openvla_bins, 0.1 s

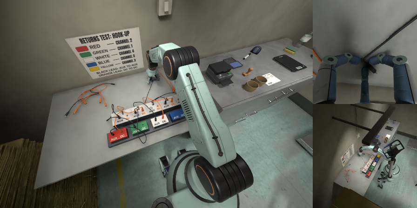R -37 -204 889, -6 40 91, -100 -4 -4, 23, tips 0 -19 132, 16 10 131, -17 10 132. Base. Camera 1503, 0 -53 -85

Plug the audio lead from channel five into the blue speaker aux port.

128 128 129 128 128 128 28 128 128 128 128 128 128 128 128 128 128 128 128
